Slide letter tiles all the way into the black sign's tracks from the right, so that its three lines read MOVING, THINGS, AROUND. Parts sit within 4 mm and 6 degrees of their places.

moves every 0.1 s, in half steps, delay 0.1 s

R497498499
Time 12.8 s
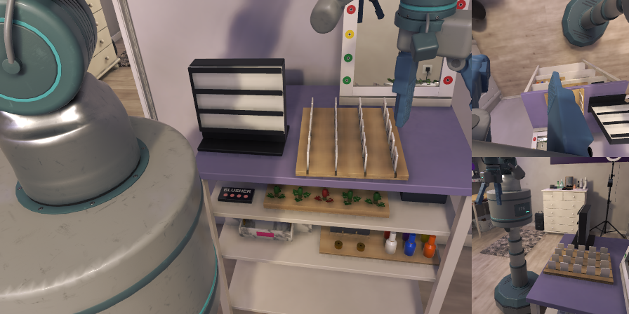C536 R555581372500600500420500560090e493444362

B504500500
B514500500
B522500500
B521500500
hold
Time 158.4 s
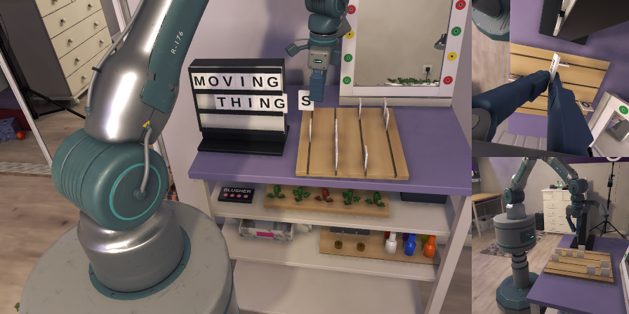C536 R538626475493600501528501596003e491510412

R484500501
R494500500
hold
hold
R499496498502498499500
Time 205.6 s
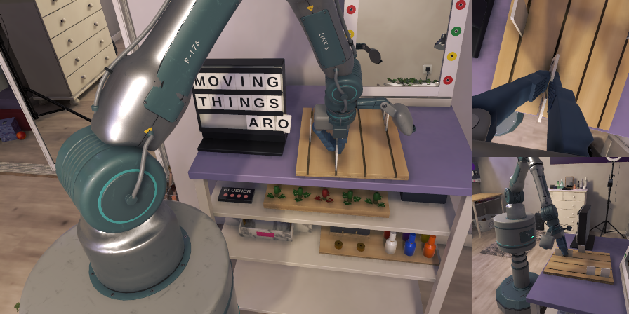C536 R551654461507593535598500482003e505514405

hold
R497488499
R497474499
R496460499500498500500
R496454499500492500500
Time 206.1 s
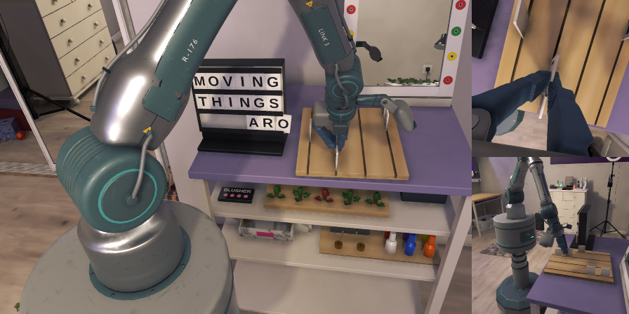C536 R551651461507593535598500482003e504513404

R494458502500482500500
R494470502500470500500
R493480504500462500500
R493484504500460500500
R491484505500462500500
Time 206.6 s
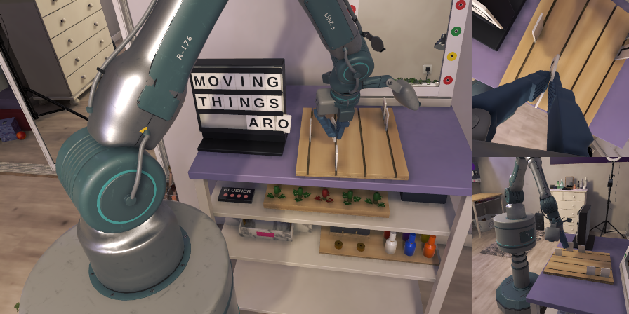C536 R550643462498594535600500506003e501509401

R492484507500462500500
R490488508500462500500
R489490510500462500500
R487490511503460501500
R485492513503460501500
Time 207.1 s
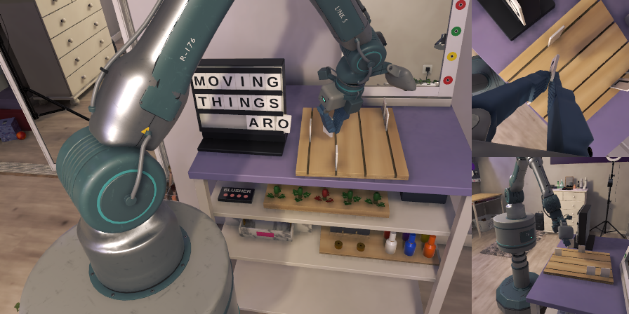C536 R548640463487594532593500537003e503511402

R487494513500462500500
R487494513500462500500
R485496513500462500500
R485496513500462500500
R483498514500462500500
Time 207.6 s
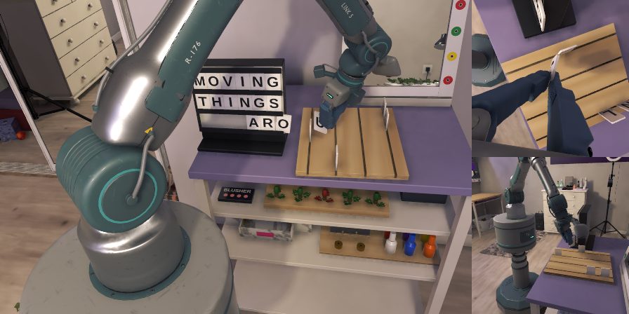C536 R545639467475594525571500570003e505515405

R483502514502462499500
R483502514502462499500
R483504512500460500500
R481506512500462500500
R478508516500464500500
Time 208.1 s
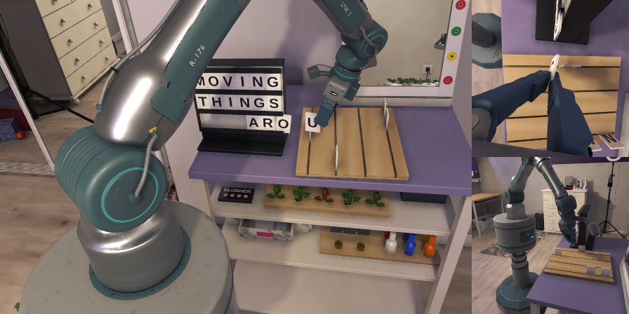C536 R541640471468594514541500591003e506520411

R473506515500474500500
R473506513500488500500
R479504507
hold
hold
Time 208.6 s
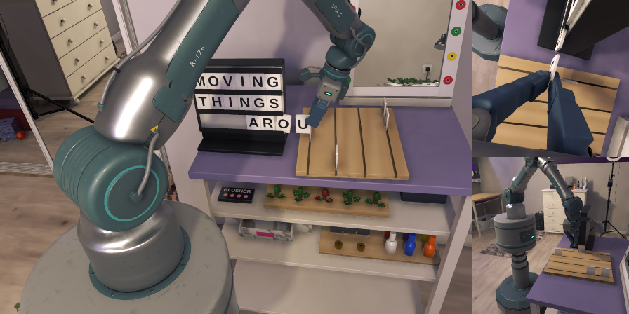C536 R536643474466594509526500596003e504522416

hold
R498498501
hold
R494496500502498499500
R490494501
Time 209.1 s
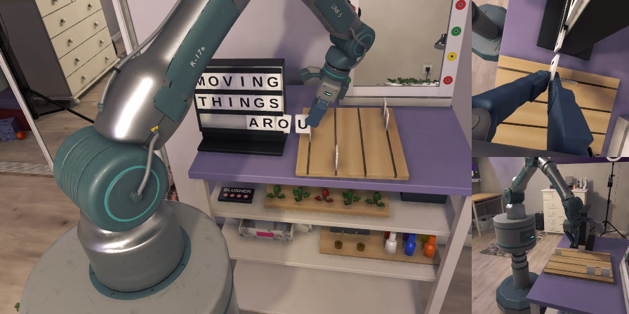C536 R536643474466594509526500596003e504522416

R488494502
R489496504
R488498502
R488498502
R486498502
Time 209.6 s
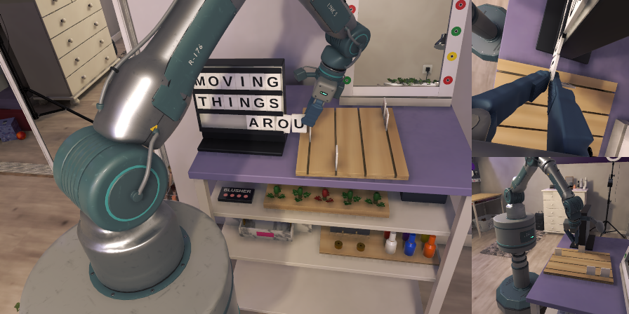C536 R533642475466594510526499597003e503521416

R486498502
R488498502
R488496502
R488496502
R488498502
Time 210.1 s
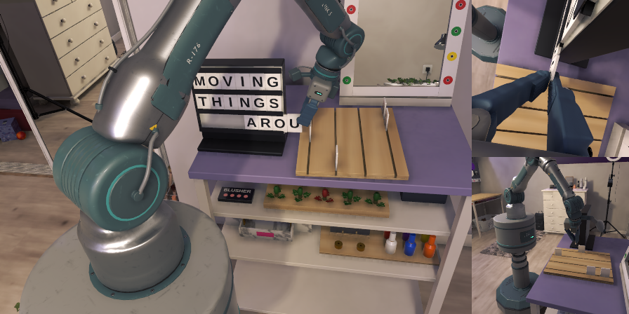C536 R530642476466594510526499597003e501520416

R488498502
R488498502
R487498500
R487498500
R488498502
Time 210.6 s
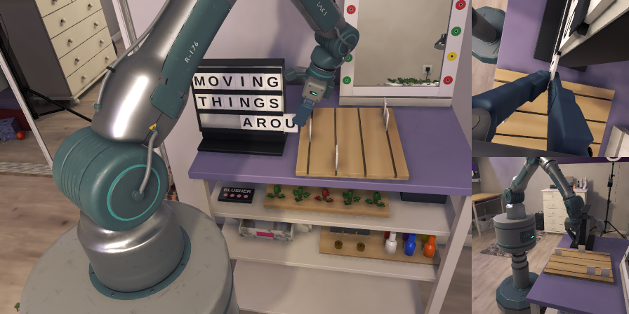C536 R527642477466594510526499597003e500520417

R488496502
R488496502
R488496502
R488498502
R488498502
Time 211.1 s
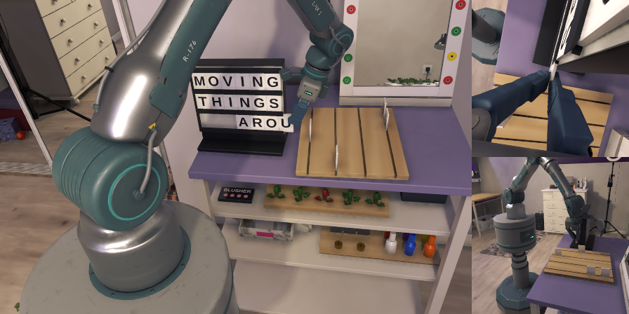C536 R525642477466594510526499597003e498519417

R487498500
R487498500
R492498501
hold
hold
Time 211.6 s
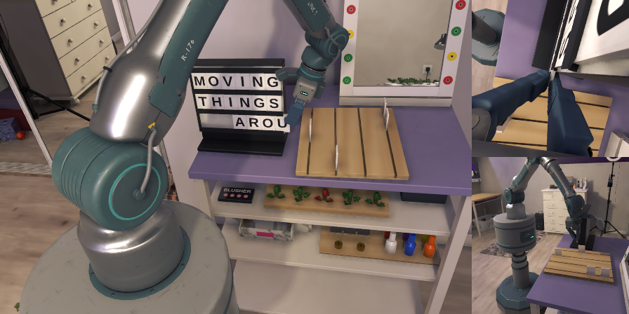C536 R522642478466594510526499597003e497518417

R497496499500500500512
hold
hold
R497498499
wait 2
R504498499
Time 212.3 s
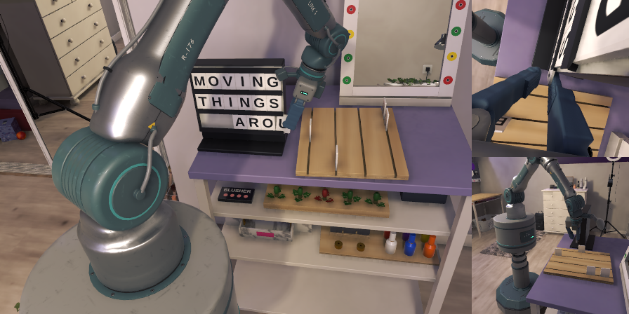C536 R522642478466594510526499597018e497518417

R512496498
R530494495
R547490489
R561482487500504500500
R566474491500512500500
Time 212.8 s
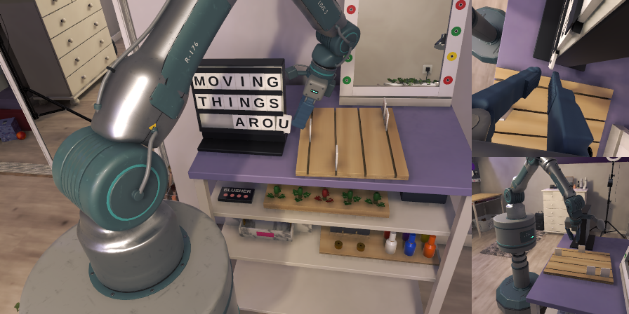C536 R530641477466594510526500597018e500520417

R562472497500522500500
R555474501499530498500
R552474506499536498500
R551476509502538499500
R549478509502536499500
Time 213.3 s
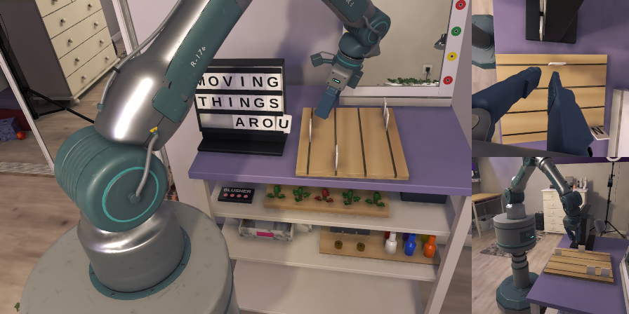C536 R546635477469594517549500587018e506521413

R550480513500536500500
R549480516499536498500
R550484517499536498500
R549484520500536500500
R549488522500536500500
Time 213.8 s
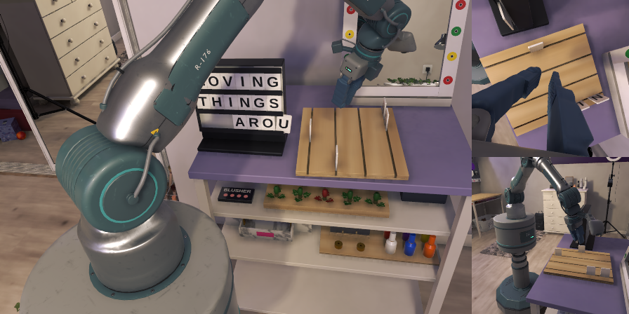C536 R558630481476594526573500568018e509523411

R550490524499538498500
R548492524501538497500
R547494527502536499500
R547494527500536500500
R547500529499536498500
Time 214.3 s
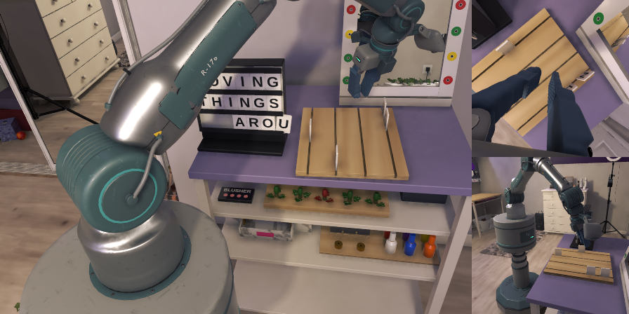C536 R573629488487593533593500537018e513528412

R547502529499536498500
R545506529502536499500
R545510528502536499500
R543516528499538498500
R543522528499538498500
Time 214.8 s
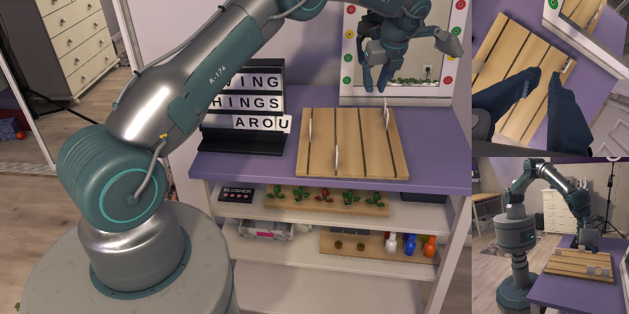C536 R586631495498593536600501504018e517537415

R538532526499532498500
R534546521501522497500
R525546517502512499500
R513534508
R503516501499502498500
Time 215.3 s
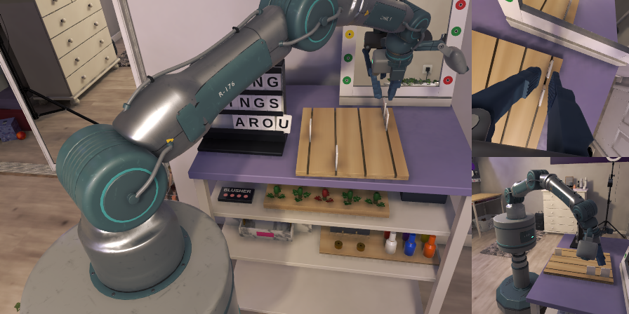C536 R596642502506594535598501482018e521552420

R497504499
hold
hold
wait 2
R495496497
hold
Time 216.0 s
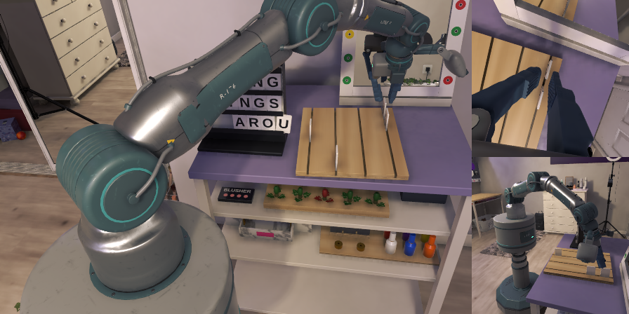C536 R596643502507594535598500482018e521554421

hold
hold
R498506494
R498518492502500499500
R496530495
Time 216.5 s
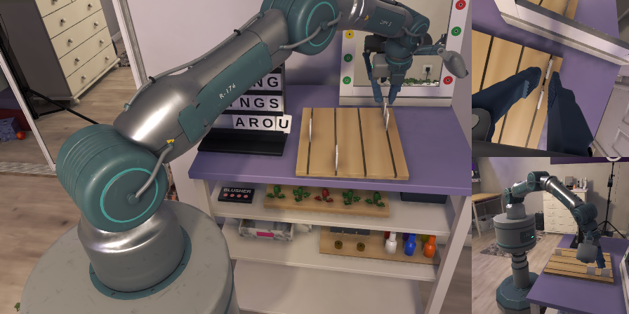C536 R596644501507594535598500482018e521554421

R495534497
R493534498
R494526500
R494514500
R494508500
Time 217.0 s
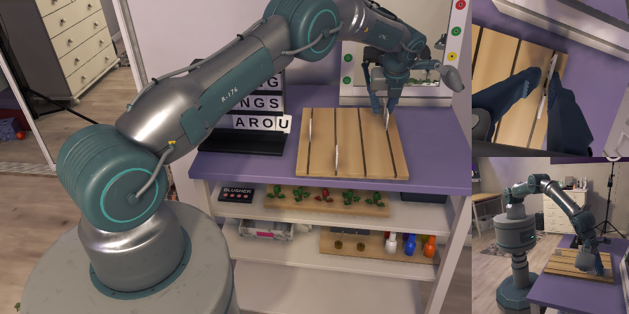C536 R595653501507593535598500482018e522557421

hold
hold
R496496499500500500482
hold
hold
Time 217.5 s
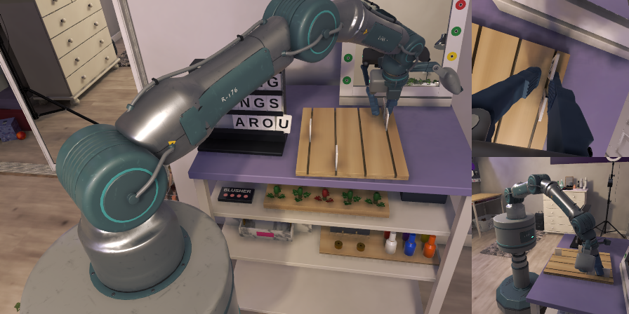C536 R595654501507593535598500482018e522557421

hold
hold
hold
R497494499
R497482499
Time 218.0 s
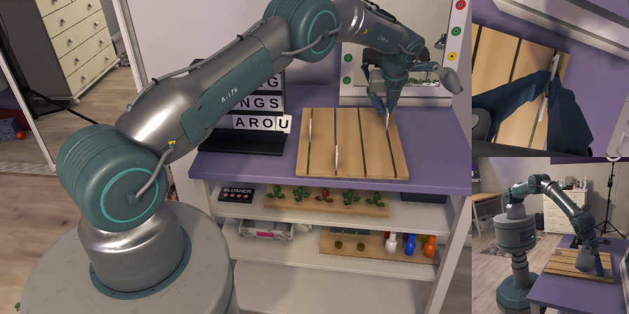C536 R595654501507593535598500482003e522557421

R497466499
R495444497500496500500
R493428498500492500500
R489428493500482500500
R481440485501472502500
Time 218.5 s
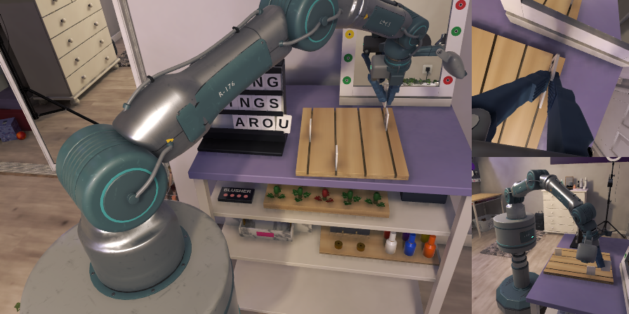C536 R594642501505593536599500486003e521552420

R472454478501466502500
R465460471500464500500
R460468467500462500500
R457474465500462500500
R454484462500462500500
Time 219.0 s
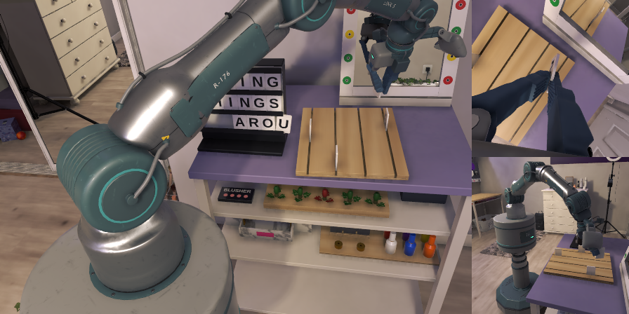C536 R587632494494593536598500518003e519541416

R452488461498462501500
R450492462499462503500
R450496462499462503500
R450502462500462500500
R448504462500462500500
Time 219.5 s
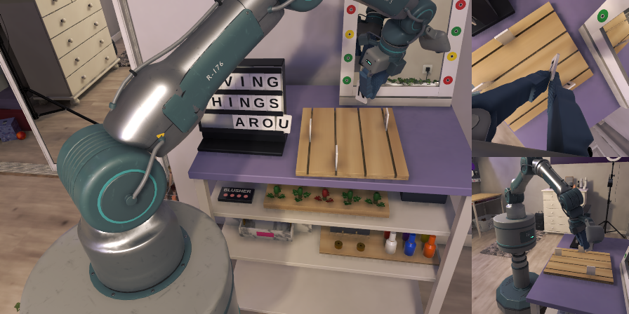C536 R574630484481593531586500551003e516532412

R446506463500462500500
R446508463498462501500
R445510465498462501500
R442510470498462501500
R441514475500462500500
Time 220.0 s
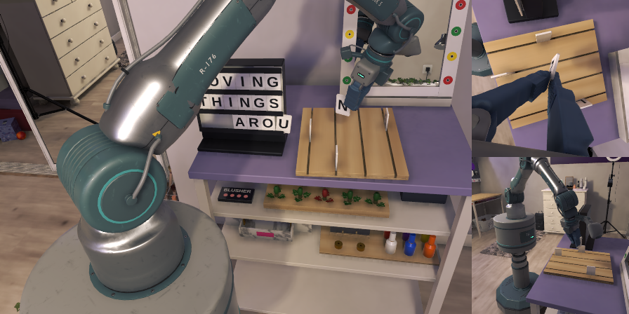C536 R561633475472594522563500578003e513526409

R439518480500462500500
R437520487500462500500
R437520495498464501500
R434524505498470501500
R435524513500478500500
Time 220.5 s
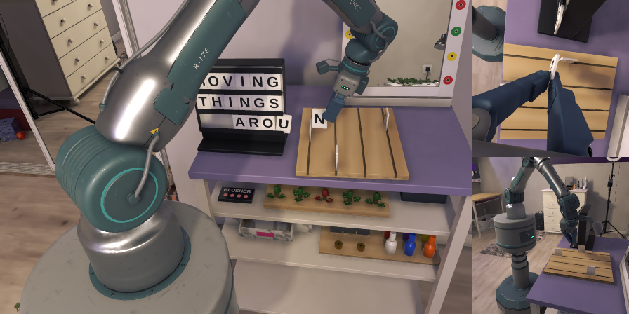C536 R545638471467594511533500594003e508523412

R447518513
R468508510
R485502505501500502500
hold
hold
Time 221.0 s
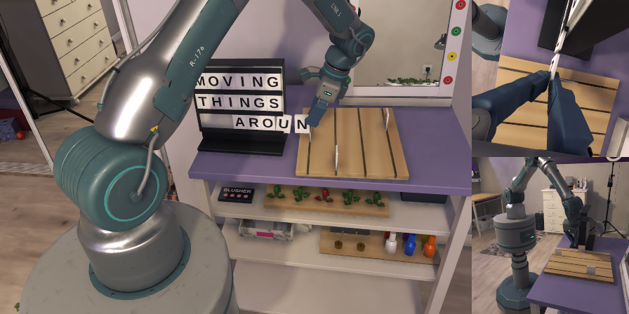C536 R535642474466594509526500597003e504522416

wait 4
R500498500
hold
hold
hold
R497496499
R493496498501500497500
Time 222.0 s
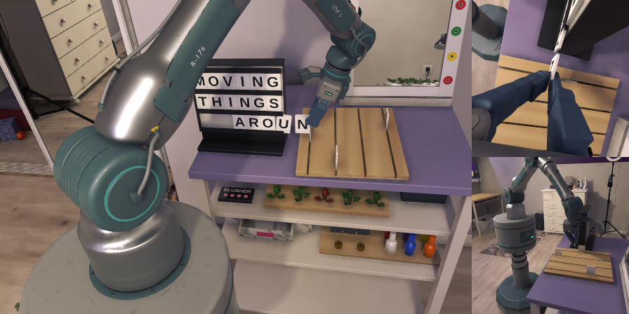C536 R536642474465593509526500597003e504523416

R489496499
R488496502
R489496504
R488498502
R487498500
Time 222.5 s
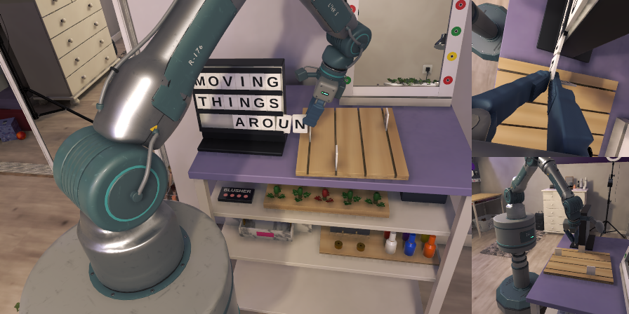C536 R534642475466594509526500597003e503521416

R486498502
R486498502
R488498502
R488496502
R488496502
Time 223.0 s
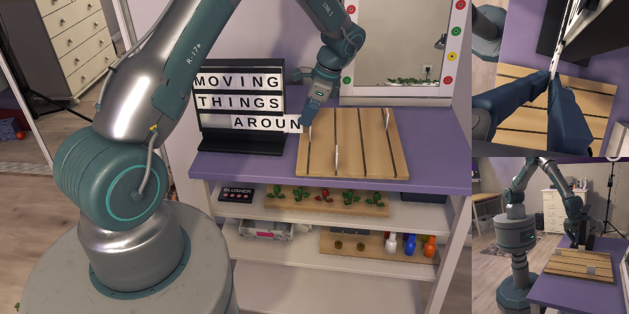C536 R531642475466594509526500597003e501520416

R488498502
R488498502
R488498502
R488498502
R486498502
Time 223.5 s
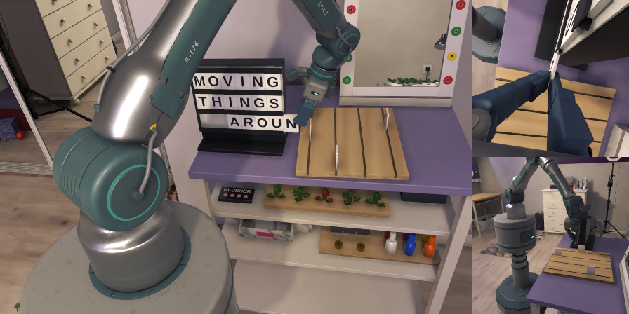C536 R528642476466594509526500597003e500520416

R486496502
R487496500
R487498500
R487498500
R487498500
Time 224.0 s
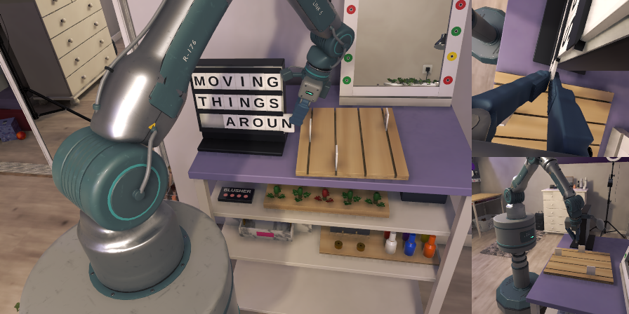C536 R525642477467594510526499597003e498519417

R487498500
R487498500
R489498499
hold
R496498499
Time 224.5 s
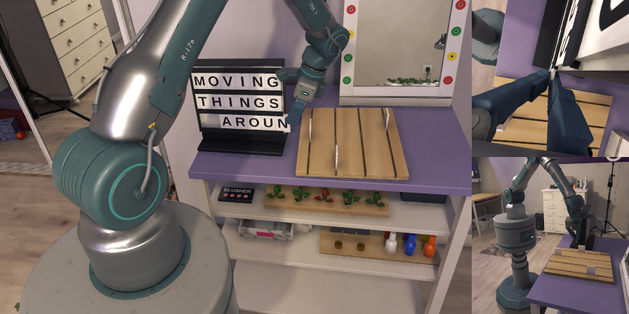C536 R523642478467594510526499597003e497518417

hold
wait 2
R499498498500502500512
hold
R499496498500500500500
hold
